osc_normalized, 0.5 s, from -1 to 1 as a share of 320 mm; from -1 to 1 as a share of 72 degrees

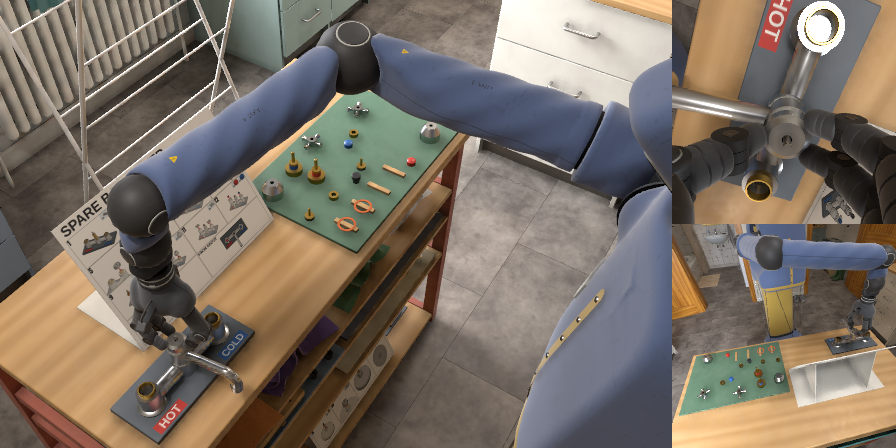R 768 225 117, 0 0 -100, 98 21 0, 26, tips 0 -25 176, 15 24 178, -15 23 178. Base. Camera 175 694 1192, 33 -58 -74, -88 -48 -1

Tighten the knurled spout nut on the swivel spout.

[0.000, -0.002, 0.000, 0.000, 0.001, 0.043, 0.59, 0.000, -0.097, 0.039, 0.000, 0.074, 0.024, 0.000, 0.073, 0.025, 0.000, 0.000, 0.000]
